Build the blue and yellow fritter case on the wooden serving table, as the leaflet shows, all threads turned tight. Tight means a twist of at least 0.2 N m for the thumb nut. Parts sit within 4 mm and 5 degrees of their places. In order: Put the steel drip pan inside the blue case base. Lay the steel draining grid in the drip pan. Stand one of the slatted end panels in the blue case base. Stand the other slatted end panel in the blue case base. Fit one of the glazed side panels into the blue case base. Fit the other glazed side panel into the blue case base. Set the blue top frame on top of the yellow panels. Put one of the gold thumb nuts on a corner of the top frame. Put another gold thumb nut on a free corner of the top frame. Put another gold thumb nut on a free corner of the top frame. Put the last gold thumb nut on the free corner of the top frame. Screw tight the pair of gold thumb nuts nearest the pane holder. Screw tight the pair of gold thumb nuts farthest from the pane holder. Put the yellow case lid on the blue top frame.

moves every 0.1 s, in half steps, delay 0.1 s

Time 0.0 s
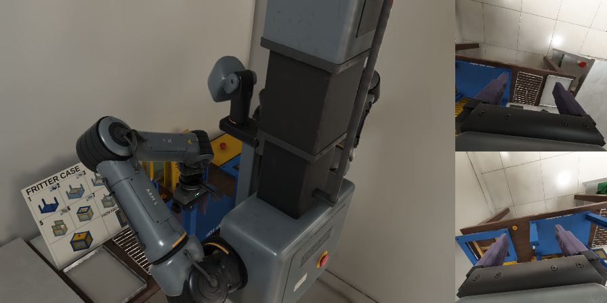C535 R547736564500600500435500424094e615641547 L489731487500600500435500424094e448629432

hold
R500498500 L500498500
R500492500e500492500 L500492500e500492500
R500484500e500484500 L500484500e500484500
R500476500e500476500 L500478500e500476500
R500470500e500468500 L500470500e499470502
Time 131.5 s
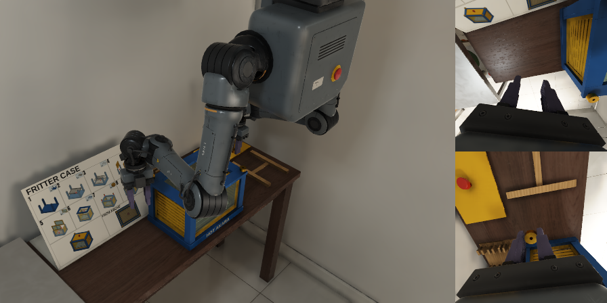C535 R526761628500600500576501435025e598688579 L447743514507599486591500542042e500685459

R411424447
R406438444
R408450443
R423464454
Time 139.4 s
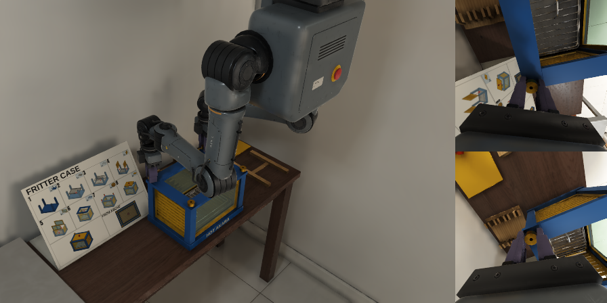C535 R496749610500600500550500413025e581688580 L450750557500600500535500406023e506689487

R497498501500606500500 L498498499500608500500
R497498501500606500500 L498498499500608500500
R497498501500606500500 L498498499500608500500
R497498501500606500500 L498498499500608500500
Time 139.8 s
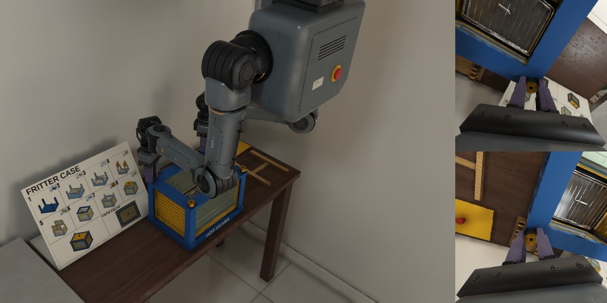C535 R496749610500600500470500404025e581688580 L450750557500600500454500411023e507689487

R497498501500608500500 L498498499500608500500
R497498501500608500500 L498498499500608500500
R497498501500606500500 L498498499500608500500
R497498501500606500500 L498498499500608500500
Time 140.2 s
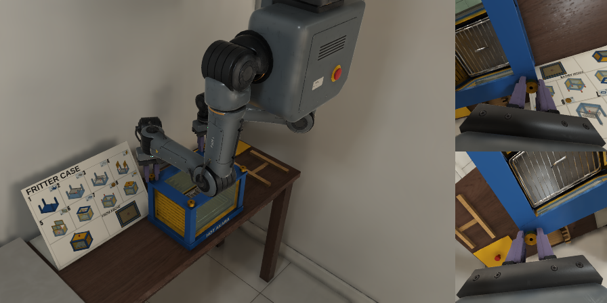C535 R496750610500600500409500458025e580688580 L450750557500600500404500474023e506689488

R499498502500606500500e472496500 L498498499500608500500e481496521
R499498502500606500500 L498498499500608500500
R499498502500606500500 L498498499500608500500
R499498502500606500500 L498498499500608500500
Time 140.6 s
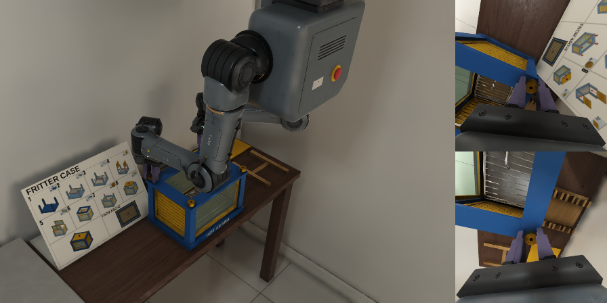C535 R496750610500600500407500538025e574687581 L450750557500600500415500553023e502688492

R499498502500606500500 L498498499500606500500e491498508
R499498502500608500500e486498497 L498498499500606500500e501500503
R499498502500608500500e502500501 L498498499500608500500e501500503
R500498500500606500500e505502503 L498498499500610500500e502500501
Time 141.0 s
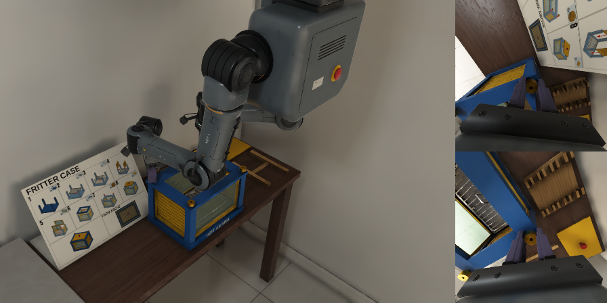C535 R496750610500600500466500594025e569686580 L450750557500600500481500598023e499687494

R500498500500606500500e505502503 L498498499500608500500e504502500
R500498500500608500500e502502504 L498498499500606500500e503500502
R500498500500606500500e496500502 L498498499500608500500e501500503
R500498500500602500510e493498500 L498496499500604500511e499500502
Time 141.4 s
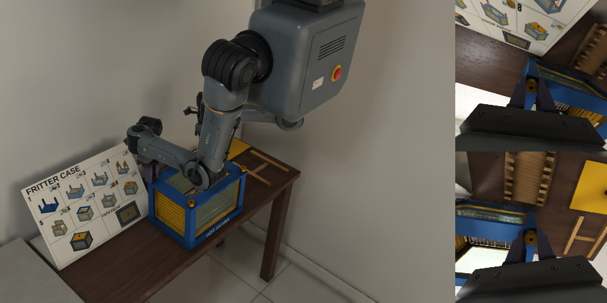C535 R496750610500600500546500589025e570686580 L450750557500600500560500580023e499688494

R500498500500576500500 L498496499500576500500e502500501
R498498499500546500500e496498502 L498496499500548500500
R498498499500522500500 L498496499500524500500
R498498499500506500500
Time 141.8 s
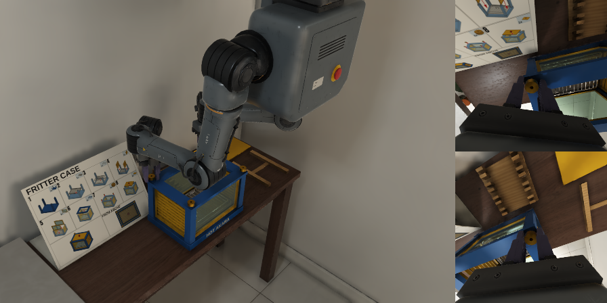C535 R496750610500600500583500556027e568686579 L450749557500600500592500540034e499687494

hold
hold
R503500499500500500500
hold
R500500500
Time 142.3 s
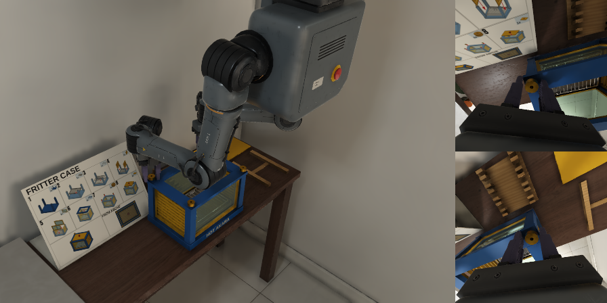C535 R496749610500600500584500555035e568686579 L450749557500600500592500539034e499687494

hold
hold
R500500500500472500500 L500500500500472500500
R500500500500442500500 L500500500500442500500
R503500499500420500500 L502502501500418500500
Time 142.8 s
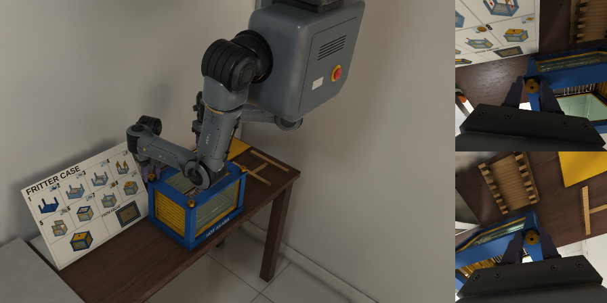C535 R496749610500600500574500567035e569686580 L450749557500600500585500553034e499688494

R502500501500402500500 L500500500500402500500
R499500502500394500500 L500500500500396500500
R500500500500394500500 L500500500499394502500
R500500500499394502500 L500500500499394502500
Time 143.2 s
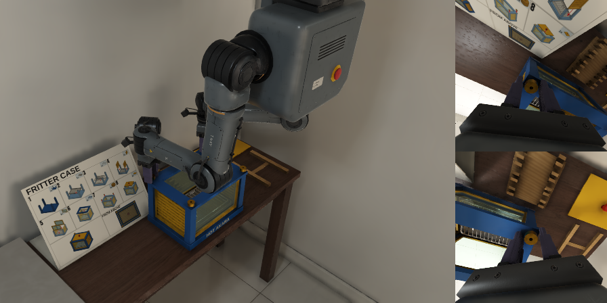C535 R496749610501600500508500600035e574687581 L450749557501600500526500597034e503688492

R500500500499394502500 L500500500500394500500
R500500500500394500500 L500500500500394500500
R500500500500394500500 L500500500499394502500
R500498500499394502500 L498500499499392502500
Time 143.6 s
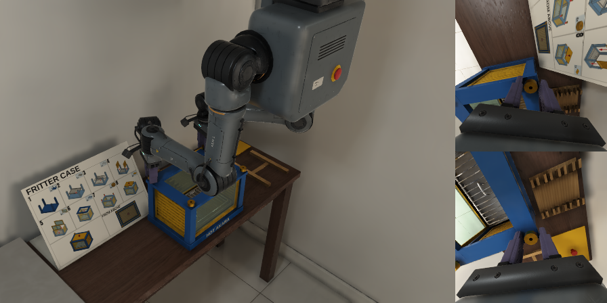C535 R496749610501600500432500574035e579688581 L450749557500600500446500584034e506689489

R500500500499392502500 L500500500500392500500
R500500500500394500500 L500500500500394500500
R500500500500394500500 L500498500500394500500
R500500500500394500500 L500498500500394500500
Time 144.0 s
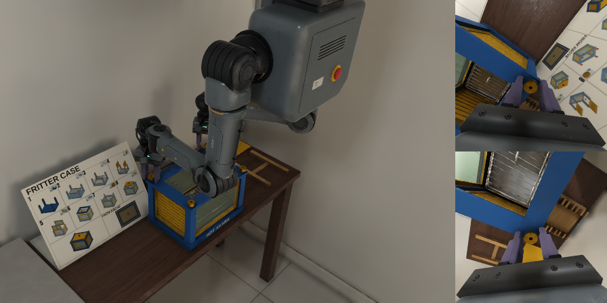C535 R496749610500600500400500500035e581688580 L450749557500600500401500517034e507689487

R500500500500394500500 L500500500500394500500
R498500499500392500500 L500500500499392502500
R498500499498394499500 L500500500499394502500
R500498500498394499500 L500500500500394500500
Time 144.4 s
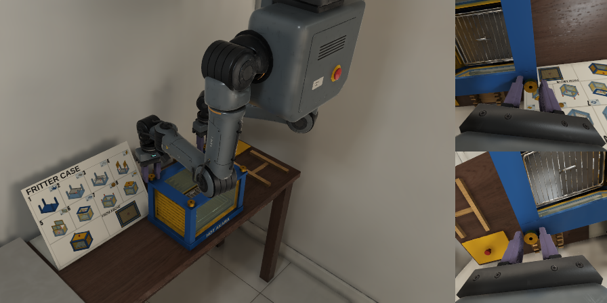C535 R496749610500600500433500426035e581688580 L450749557500600500421500439034e506689487

R499498502500394500500 L500500500500394500500e487498518
R500500500500394500500 L500500500500394500500
R502502501500394500500e480498511 L499500502500392500500
R500502500500392500500 L500500500498392499500
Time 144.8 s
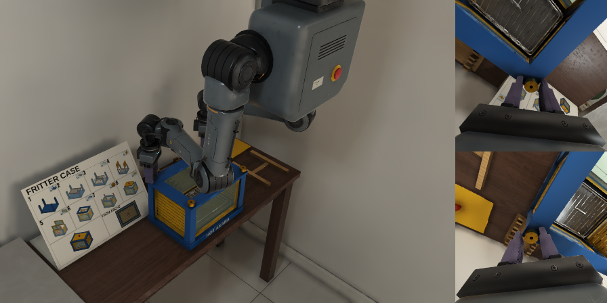C535 R496749610500600500509500400035e579688581 L450749557500600501491501400034e504688490

R499498502500392500500 L500500500498394499500
R500498500498394499500 L498500499500394500500
R500500500498394499500 L500500500500394500500e496496519
R500500500500394500500e486494517 L502500501500394500500e497498510
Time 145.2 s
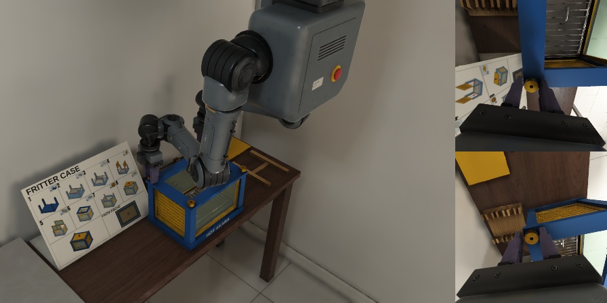C535 R496749610500600500580500439035e574687585 L450749557500600500568500426034e502688495

R500500500500394500500e496498507 L500500500500394500500e499500502
R501502498500394500500e500500500 L501500498500392500500e499500497
R498500499500394500500e501500498 L499500497500392500500e498500499
R500500500500392500500e500500500 L500500500500394500500e500500500
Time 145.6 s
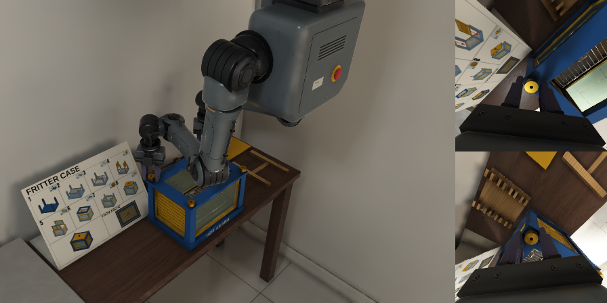C535 R496749610500600500599500517035e572686587 L450749557500600500600500500034e501688496

R500500500500392500500e499498502 L500500500500394500500e500500500
R500500500500392500500e499500502 L500500500500392500500e501500498
R500500500500398500484e501500498 L500500500500396500484e499500502
R500500500500424500500 L500500500500424500500
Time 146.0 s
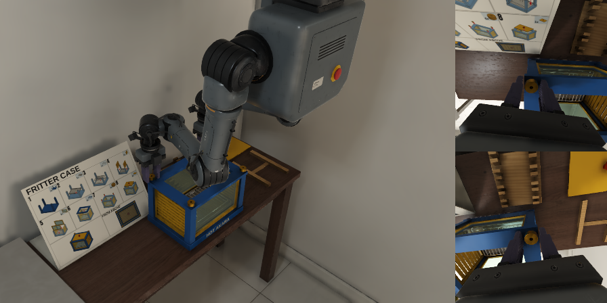C535 R496749610500600500554500584035e572686587 L450749557500600500568500573034e501688496

R500500500500452500500e500500500 L500500500500454500500e499498506
R499498502500478500500 L499500502500478500500
R500500500500494500500
hold
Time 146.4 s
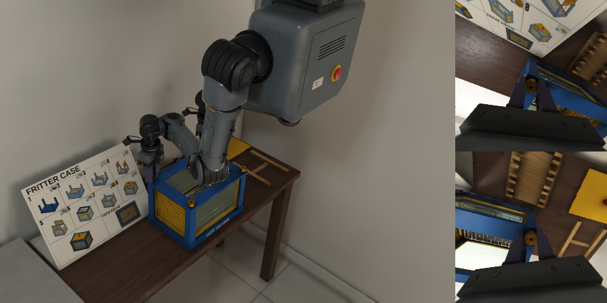C535 R496749610500600500525500597025e572686587 L450749557500600500542500591024e501687497

L498500499500500500492
R502500501500502500490
hold
R502500501500500500500
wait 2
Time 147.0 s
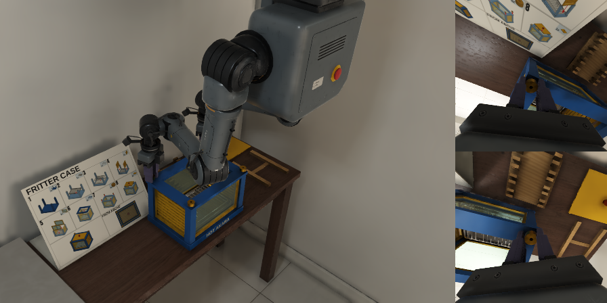C535 R496749610500600500525500597025e572686587 L450749557500600500542500591024e501687497

R500500500500528500500 L498500499500528500500
R500500500500558500500 L498500499500558500500
R500500500500582500500 L498500499500582500500
R500500500500598500500 L498500499500600500500
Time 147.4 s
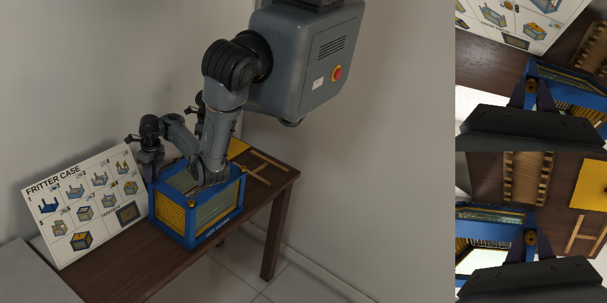C535 R496749610500600500545500589025e573687586 L450749557500600500560500580024e502688495

R500500500500606500500 L498500499500608500500
R501500498500608500500 L498500499500608500500
R501500498500608500500 L498500499500608500500
R498500499500608500500 L498500499500610500500
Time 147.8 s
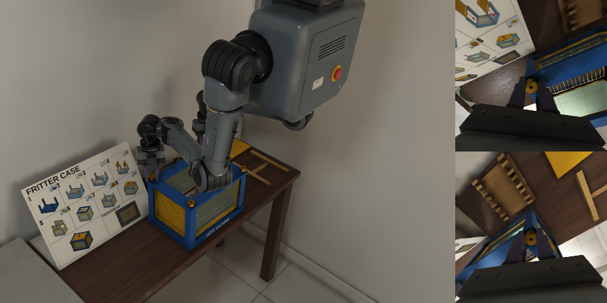C535 R496749610500600500595500530025e577688582 L450749557500600500599500514024e504688491

R498500499500608500500 L498500499500610500500
R498500499500608500500 L498500499500610500500
R498498499500606500500 L498500499500610500500
R498498499500606500500 L498500499500610500500
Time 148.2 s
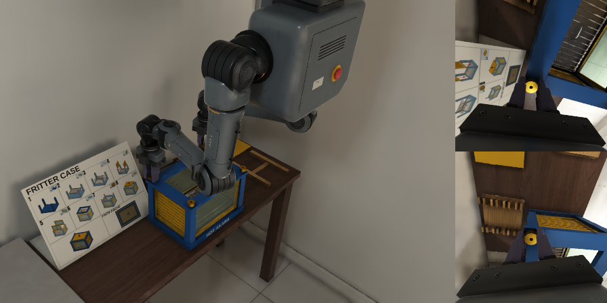C535 R496749610500600500587500450025e580688581 L450749557500600500577500437024e506689488

R497498498500608500500 L498500499500610500500
R497498498500608500500 L498500499500610500500
R496498500500606500500 L498500499500608500500
R496498500500606500500 L498500499500608500500
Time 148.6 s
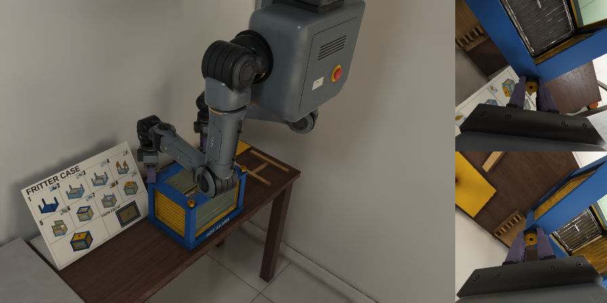C535 R496749610500600500521500402025e581688580 L450749557500600500505500400024e507689487

R497498501500608500500 L498500499500610500500
R497498501500608500500 L498500499500610500500
R497498501500606500500 L498500499500608500500
R496498502500606500500 L498500499500610500500
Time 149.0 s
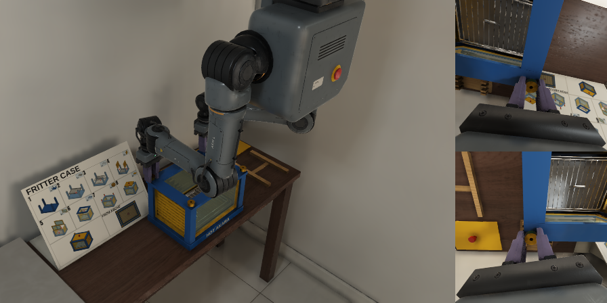C535 R496750610500600500443500418025e580688580 L450749557500600500430500429024e507689487

R496498502500606500500 L498500499500610500500e487498515
R496498502500608500500e473496503 L498498499500610500500
R498498503500608500500 L498498499500610500500
R498498503500606500500 L498498499500608500500
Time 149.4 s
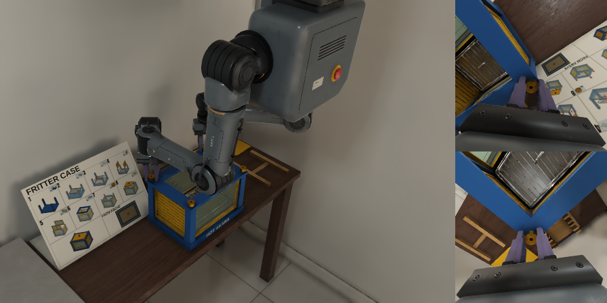C535 R496750610500600500401500487025e576688580 L450750557500600500400500504024e504688490

R498498503500606500500 L498498499500608500500
R499498502500608500500 L498498499500610500500
R499498502500608500500e484496500 L498498499500610500500e483496509
R499498502500606500500e498498503 L498498499500610500500e492498502
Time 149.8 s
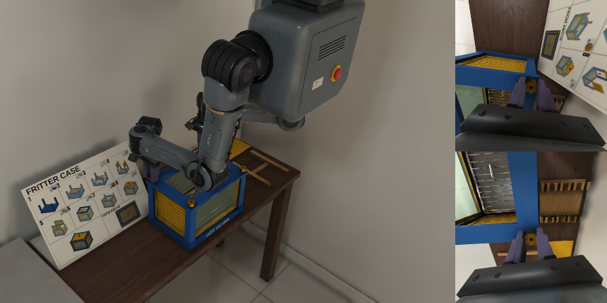C535 R496750610500600500423500564025e570687579 L450750557500600500435500576024e500688494

R499498502501606498500e500500507 L498498499500610500500e496500500
R500498500500606500500e502502508 L498498499500608500500e498500499
R500498500500606500500e503502506 L498498499502608501500e503502499
R500498500500606500500e503502506 L498498499502610501500e501500498
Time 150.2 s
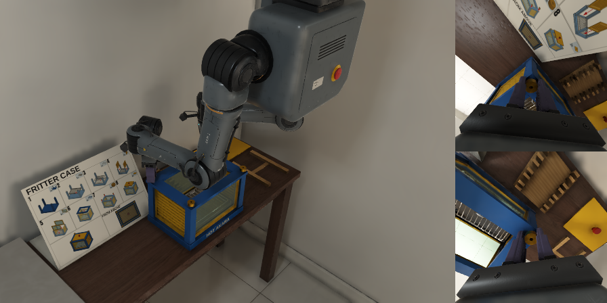C535 R496750610500600500496500600025e569686579 L450750557500600500512500599024e499687494

R500498500500608500500e500500504 L498498499500610500500e498500499
R500498500498602499510e494498503 L498498499500604500510e502500501
R500498500498576499509 L498498499500576500500
R501498498500546500500 L498498499500548500500e502500501
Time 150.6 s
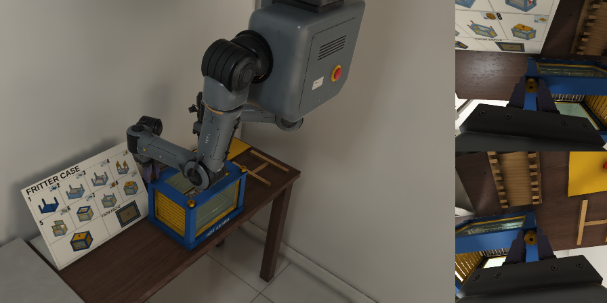C535 R496750610500600500570500572025e569686579 L450750557500600500581500559024e499688494

R499498497500522500500e501500503 L498498499500524500500
hold
R501500503
hold
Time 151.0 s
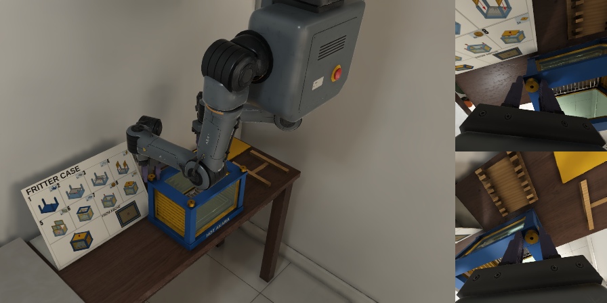C535 R496749610500600500584500554034e568686579 L450749557500600500592500539034e499688494

hold
hold
R500500500500472500500 L500500500500472500500
R500500500500442500500 L500500500500442500500
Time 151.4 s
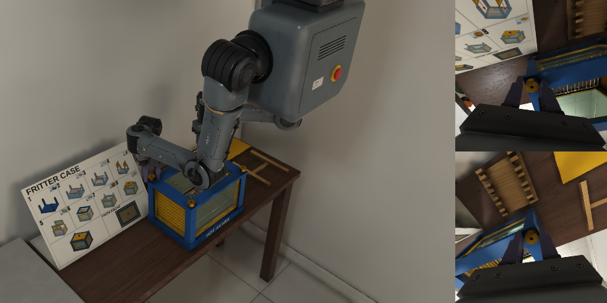C535 R496749610500600500582500557034e568686579 L450749557500600500591500542034e499688494

R503500499500418500500 L502500501500418500500
R502500501500402500500 L500500500500402500500
R499500502500394500500 L500500500500396500500
R500500500499394502500 L500500500499394502500
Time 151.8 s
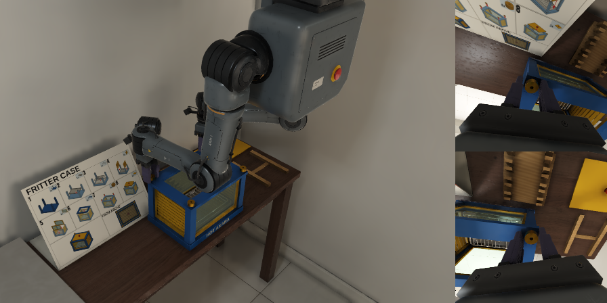C535 R496749610501600500529500596034e573687581 L450749557501600500545500589034e503688492

R500498500499394502500 L500500500499392502500
R500500500500394500500 L500500500500394500500
R500500500500394500500 L500500500500394500500
R500500500499394502500 L500500500500394500500
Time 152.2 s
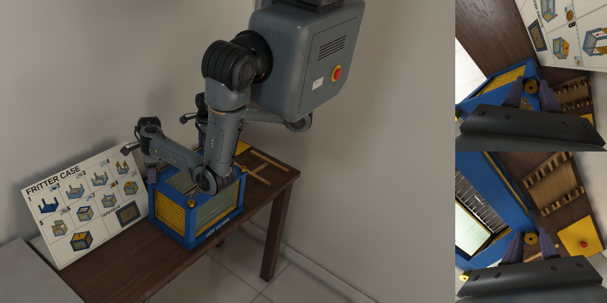C535 R496749610501600500449500586034e578688581 L450749557501600500465500594034e506689489

R500500500499394502500 L500500500499394502500
R500500500500394500500 L500500500499392502500
R500500500500394500500 L500500500500392500500
R500500500500392500500 L500500500500394500500
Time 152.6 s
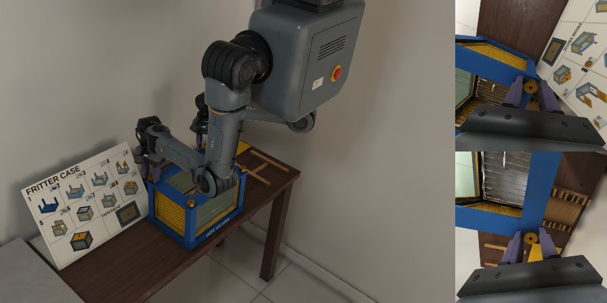C535 R496749610500600500402500521034e580688580 L450750557500600500407500537034e507689487

R498498499500392500500 L500498500500394500500
R500498500500394500500 L500498500500394500500
R500500500498394499500 L500500500500394500500
R500502500498394499500 L500500500500394500500
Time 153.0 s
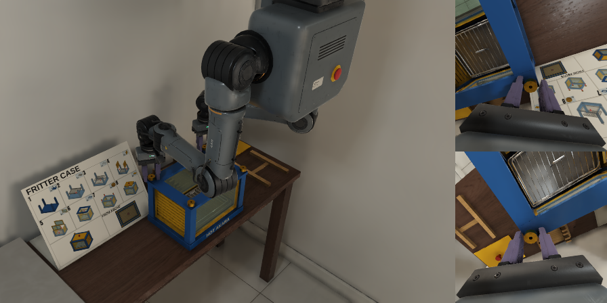C535 R496749610500600501419500441034e581688580 L450749557500600500410500457034e507689487

R498500499499394502500 L499500502500394500500
R500500500500394500500 L499500502498394499500
R499500502500394500500 L500500500498392499500e483498518
R499500502500394500500e479496513 L498500499499392502500
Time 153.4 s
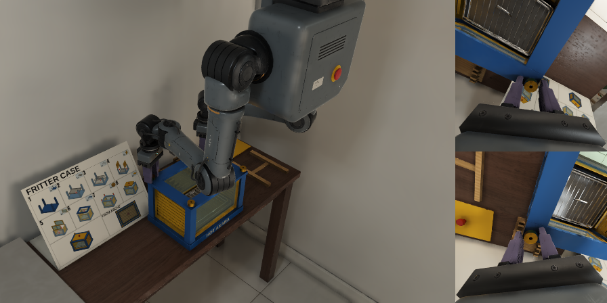C535 R496749610500600500488500401034e580688581 L450749557501600500471500404034e505689488

R501500498500392500500 L500500500499394502500
R500500500500392500500 L500500500500394500500
R500500500498394499500 L500500500500394500500
R499500502498394499500 L502500501498394499500
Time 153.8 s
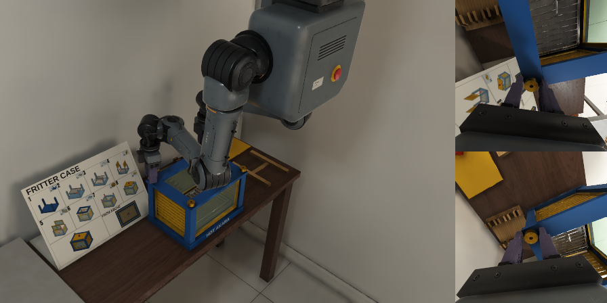C535 R496749610500600500566500425034e575687584 L450749557500600500551501414034e502688493

R500500500500394500500e484494516 L500500500500394500500e493498512
R500498500500394500500e495498509 L498500499500394500500e503500499
R502500497500394500500e498500499 L502502497500392500500e502500497
R498500499500394500500e501500498 L498500499500392500500e500500500
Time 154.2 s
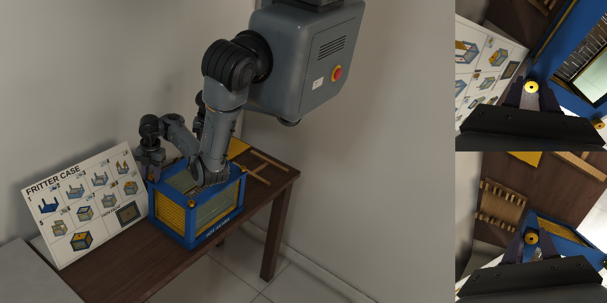C535 R496749610500600500600500497034e572686587 L450749557500600500598500479034e501688496

R499500502500392500500e500500500 L500500500500394500500e499500502
R500500500500392500500e499500502 L500500500500394500500e500500500
R500500500500392500500e500500500 L500500500500392500500e501500498
R500500500500398500485e501500498 L500500500500396500484e499500502
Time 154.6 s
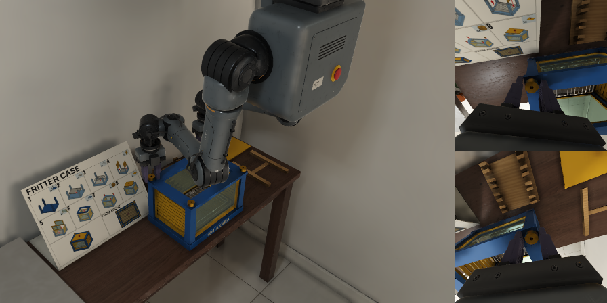C535 R496749610500600500570500572034e572686587 L450749557500600500582500558034e501688496

R500500500500424500500 L500500500500424500500
R500500500500452500500e502500501 L502500501500454500500
R499500502500478500500 L499498502500478500500e498500499
R500500500
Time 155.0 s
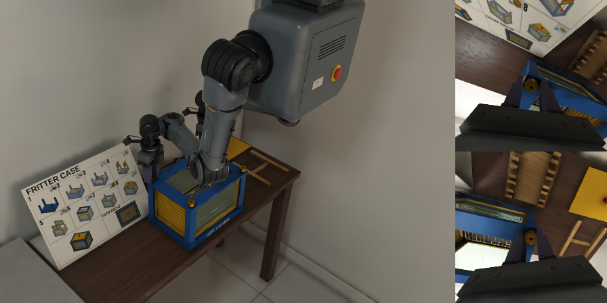C535 R496749610500600500526500597025e572686587 L450749557500600500543500590029e501687497

R500500500500500500500 L498500499500498500500
R500500500500500500492
L498500499500500500491
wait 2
R500500500500528500500 L498500499500528500500
